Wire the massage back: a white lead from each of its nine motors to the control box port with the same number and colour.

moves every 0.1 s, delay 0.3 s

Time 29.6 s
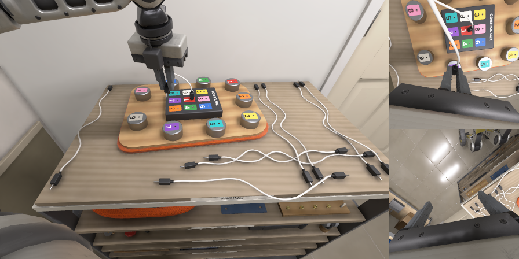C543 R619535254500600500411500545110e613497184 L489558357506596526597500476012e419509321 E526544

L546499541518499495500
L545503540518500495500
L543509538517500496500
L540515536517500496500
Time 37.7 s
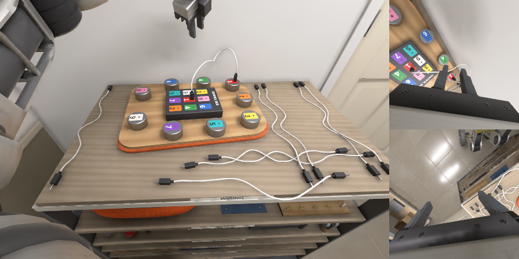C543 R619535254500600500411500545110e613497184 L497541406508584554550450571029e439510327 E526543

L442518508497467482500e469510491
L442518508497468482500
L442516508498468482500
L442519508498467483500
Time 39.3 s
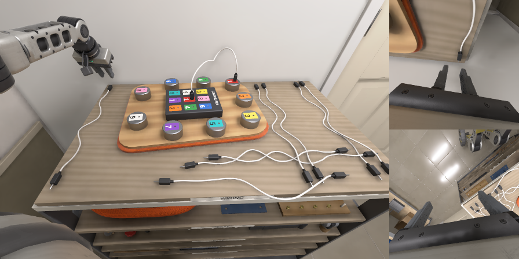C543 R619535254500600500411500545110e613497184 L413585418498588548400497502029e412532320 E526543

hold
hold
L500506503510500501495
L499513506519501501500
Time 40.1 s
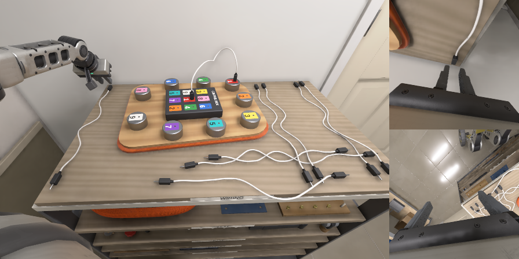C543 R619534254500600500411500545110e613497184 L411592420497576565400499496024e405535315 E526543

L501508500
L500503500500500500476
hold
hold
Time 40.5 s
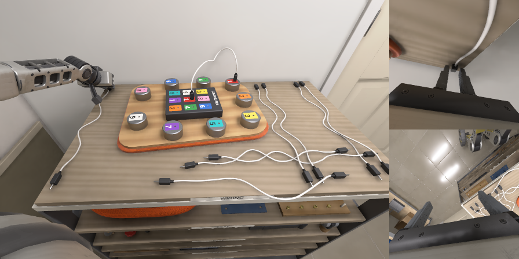C543 R619535254500600500411500545110e613497184 L411598421498569572400500497024e403537313 E526543

hold
L500498500
L501487499499500499500
L503473498498499496500
L510460496495495489500
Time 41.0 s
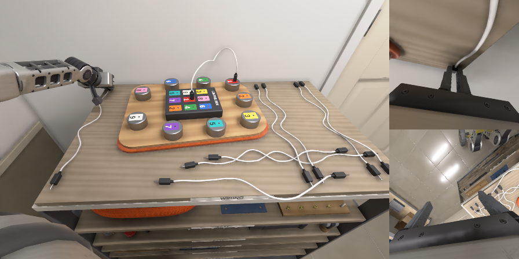C543 R619535254500600500411500545110e613497184 L411598421498569572400500497012e403537313 E526543

L517454493492491481500e496484498
L522450490489488476500e499484500
L524448489487486474500e505484503
L525448489485485474500
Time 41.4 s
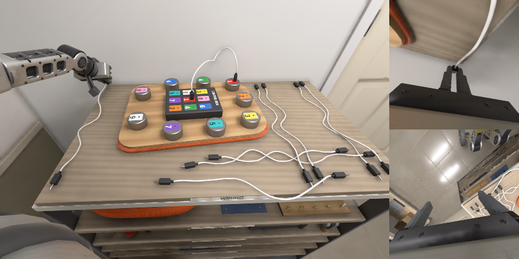C543 R619535254500600500411500545110e613497184 L415583419504574567402515489012e401532312 E526544

L526448489484485475500
L531454486482484475500
L536462484480483475500
L542476482480484477500
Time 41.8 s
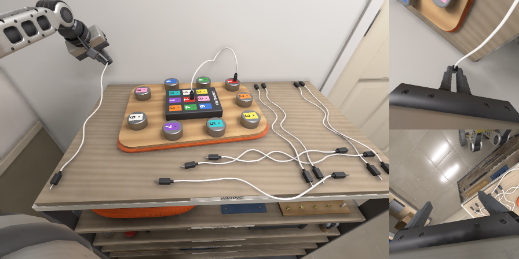C543 R619535254500600500411500545110e613497184 L424562415519582554416543466012e404525315 E526544

L546489480480485479500
L547499478480485481500e503497502
L548503478480485482500e501500501
L548503478479486483500
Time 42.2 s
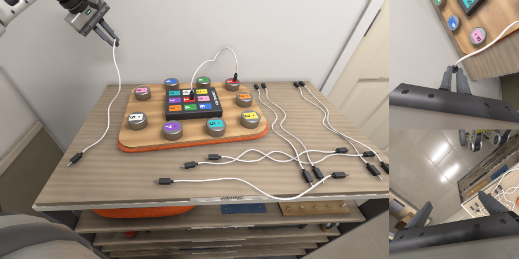C543 R619535254500600500411500545110e613497184 L441548407538585537446552434012e410521319 E526543

L548504478478486484500
L548504479478487485500
L547504479479487486500
L541503481480489488500
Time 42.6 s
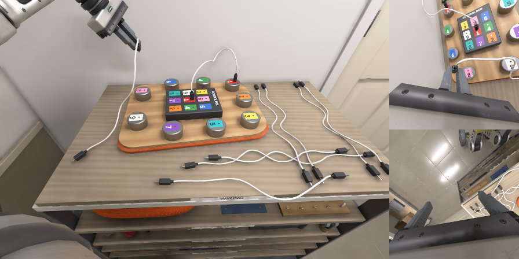C543 R619535254500600500411500545110e613497184 L462549397554582520475538411012e412522320 E526543

L534502485483491491500
L525501489487494494500e505500502
L516501493492496496500
L508500497496498497500
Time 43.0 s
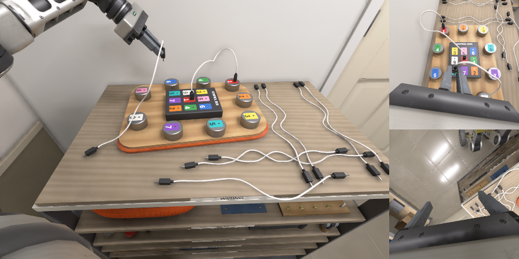C543 R619535254500600500411500545110e613497184 L480551388566575506497511401012e414525321 E526543

hold
hold
hold
L510500507
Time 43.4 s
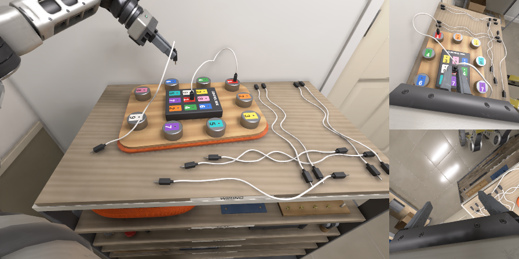C543 R619535254500600500411500545110e613497184 L487551386570572502502500400012e415525322 E526543

L521501514500500499500
L527507517
L524515516501500499500
L514527510
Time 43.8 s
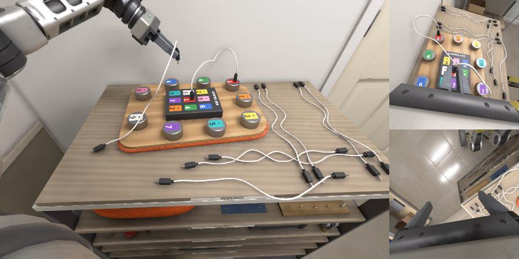C543 R619535254500600500411500545110e613497184 L491551389570571501502500400012e420525325 E526543

L505536504
L500540500
L499539500e497514498
L499532500e499510499
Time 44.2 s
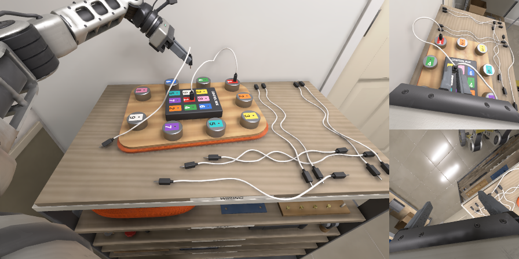C543 R619535254500600500411500545110e613497184 L498562393571570502502500400012e427529327 E526543

L499524500
L500516500
L500511500
L500508500
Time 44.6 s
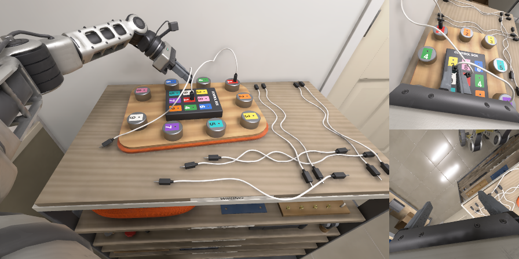C543 R619535254500600500411500545110e613497184 L498576393571570502502501400012e427535327 E526543

L500507500
L501506500
L501505500
L501507500
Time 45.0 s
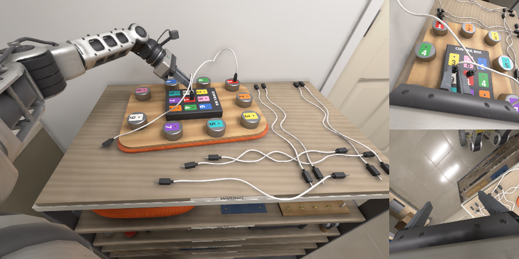C543 R619535254500600500411500545110e613497184 L498580393571570502502501400012e427537327 E526544

L502509500499500501500
hold
hold
L501505499
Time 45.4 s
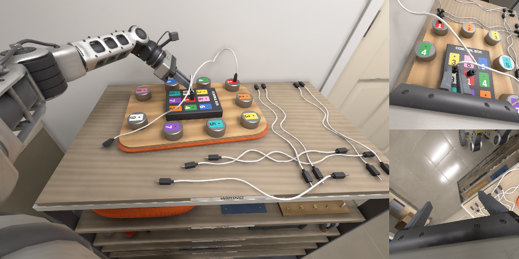C543 R619535254500600500411500545110e613497185 L498580393572570502502501400012e428537328 E526543

L501501499500500501500
L501496500
L501493500
hold
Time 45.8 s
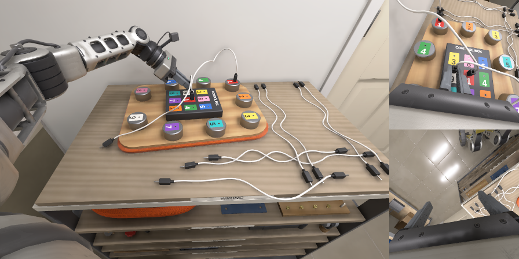C543 R619535254500600500411500545110e613497184 L497581393571571502502500400012e427537327 E526544

hold
hold
hold
hold
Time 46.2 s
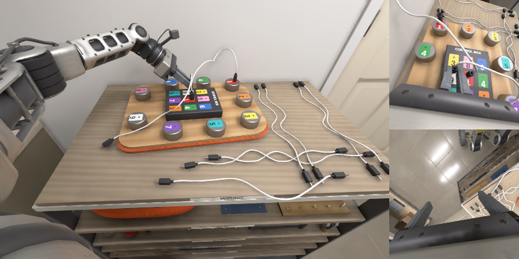C543 R619535254500600500411500545110e613497184 L498579393571570502502501400012e427536327 E526543

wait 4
L499500500
L498500500499500500500
L499501500
L500502500
L500504501
L500505501
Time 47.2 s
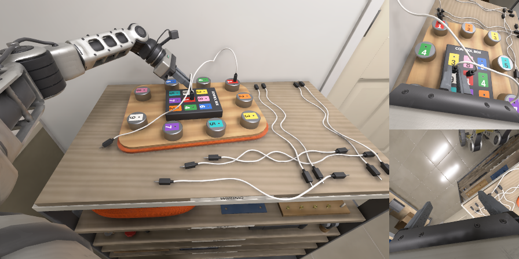C543 R619535254500600500411500545110e613497184 L497579393571570502503500400012e427536327 E526543

L501506500
L500507500
hold
hold
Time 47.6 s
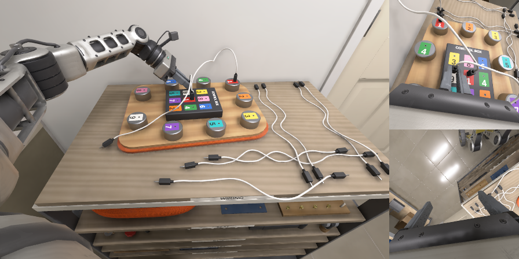C543 R619535254500600500411500545110e613497184 L497581393571570501502500400012e428537327 E526543

hold
L500507500500500502500
L501511500
L501514500500500502500
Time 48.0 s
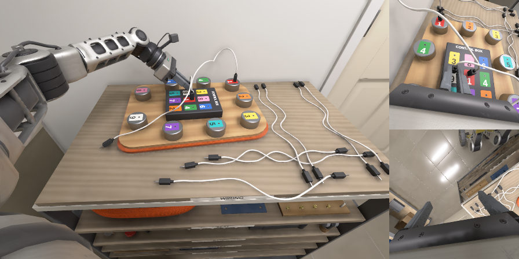C543 R619535254500600500411500545110e613497184 L497582393571570501502500400012e428538327 E526543

L501515500500500503500
L501514500
hold
L501514500
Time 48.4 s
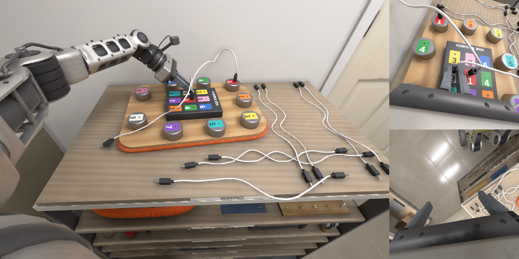C543 R619535254500600500411500545110e613497185 L498584393571571502502500400012e428539328 E526544

L502514500
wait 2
L501510500499500501500
L500506500
L500503500500500500500
L499501500500500499500
L499499500
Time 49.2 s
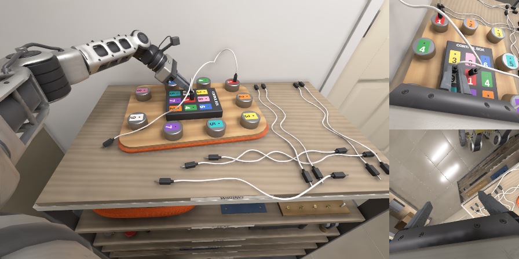C543 R619535254500600500411500545110e613497185 L498584393571571502503500400012e428539328 E526543

L499498500
hold
hold
L499498500500500500511
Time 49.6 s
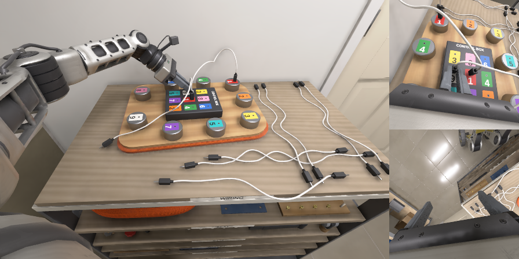C543 R619535254500600500411500545110e613497184 L497583393571570502502500400012e427539327 E526543

hold
hold
hold
L495494500
L485483499
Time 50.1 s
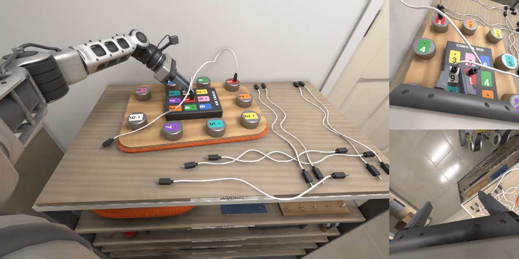C543 R619535254500600500411500545110e613497184 L497583393571570502503500400023e427539327 E526543

L475471499e484484496
L469464499501502500500
L472461497507509502500
L481463495515520506500
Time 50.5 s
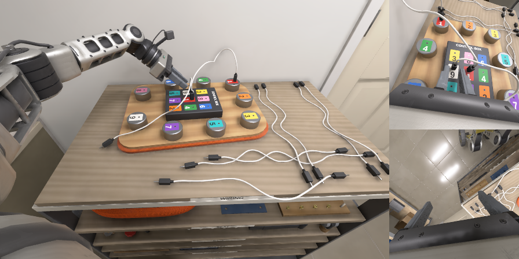C543 R619535254500600500411500545110e613497184 L491576393571570502503500400023e423535326 E526543

L488470492520527508509
L489480490522531508500
L487489487521532507500
L485496485521533506500
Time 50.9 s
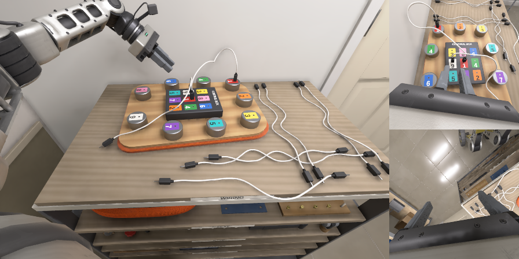C543 R619534254500600500411500545110e613496184 L482560391566575498477519405025e420528325 E526543

L484500483520534505500e488496493
L483501482519534505500
L483501482518534504500
L483502482517535503500
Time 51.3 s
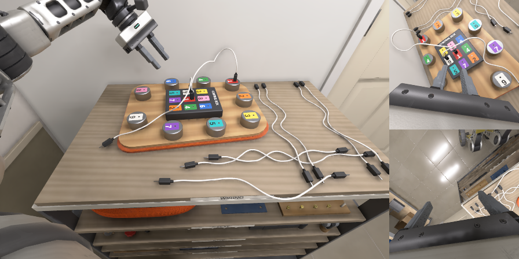C543 R619534254500600500411500545110e613496184 L475558384557582493433541438032e417526323 E526544

L484502482516536503500
L484501482516537502500
L483501482515537502500
L483502482513537501500
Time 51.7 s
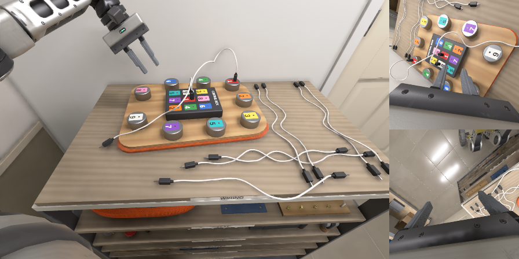C543 R619534254500600500411500545110e613497184 L468558377547587488412547491032e411526320 E526543

L483502482512537501500e490498492
L483502482511538500500e490497492
L483500482511538500500
L483501482510538499500
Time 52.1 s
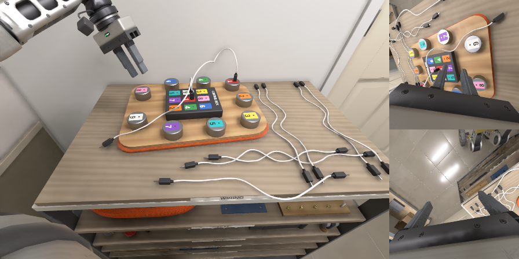C543 R619534254500600500411500545110e613497184 L460559369538591483423541548032e407526316 E526543

L484502482508539499500
L484503483507539498500
L485505484506539497500
L486508485505539497500
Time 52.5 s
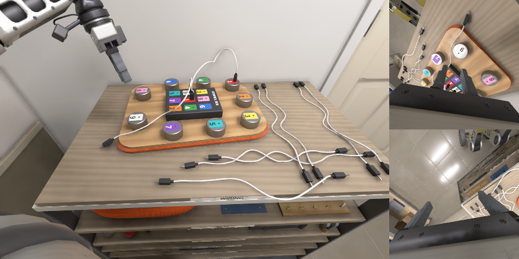C543 R619535254500600500411500545110e613497184 L453560361528594478464531588032e403527313 E526543

L487512487505539497500
L489515489504539496500
L491518490502539495500
L491520490501539495500
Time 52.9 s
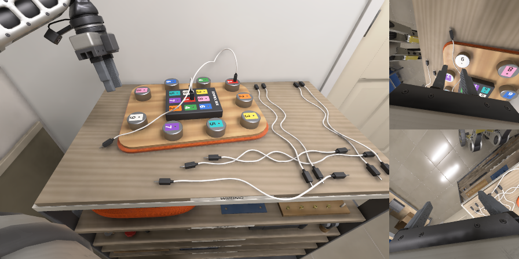C543 R619535254500600500411500545110e613497184 L447563355517595473521524595032e400528311 E526543

L491521491500539494500e497502498
L491522492499539494500e498502499
L492522491498539493500e499504499
L492521491497539492500e499504499
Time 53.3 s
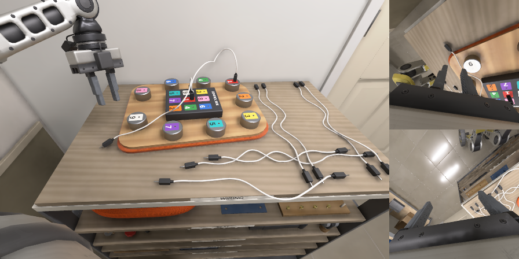C543 R619535254500600500411500545110e613497184 L443572350507594467571518567032e398530310 E526544

L492521491496539492500
L492521492496538492500
L493520493495534492500
L494516494495528493500
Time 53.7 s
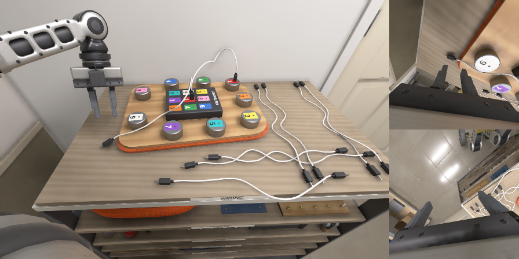C543 R619535254500600500411500545110e613497184 L439581347496592462598510515032e398532309 E526543

L496510496497519495500
L499504498499509498500
hold
hold
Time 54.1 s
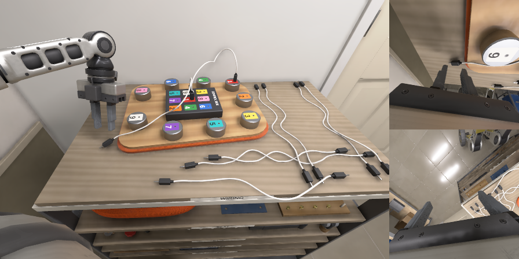C543 R619535254500600500411500545110e613497184 L436588344489591459596500474032e398534309 E526543

hold
L500499499502486506500
L500499499504472513500
L501498499507462518500
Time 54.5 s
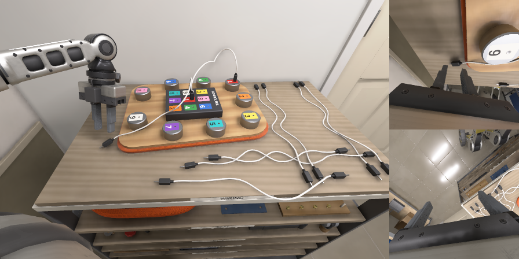C543 R619535254500600500411500545110e613497184 L436588344488591460596500472032e398534309 E526543

L501498499508456521500
L501498499509453522500
L501499499509452522500e500496501
L501498499510452522500
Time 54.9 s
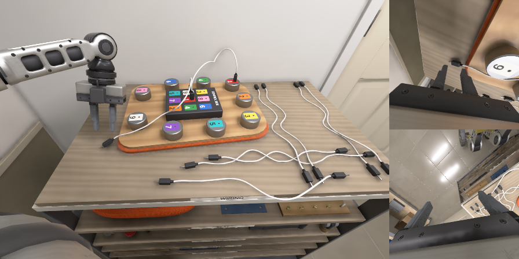C543 R619535254500600500411500545110e613497184 L437587343486591462594524525032e398534309 E526544

L501498499510452521500
L501498499510452521500
L501498499511452521500
L501498499512452520500
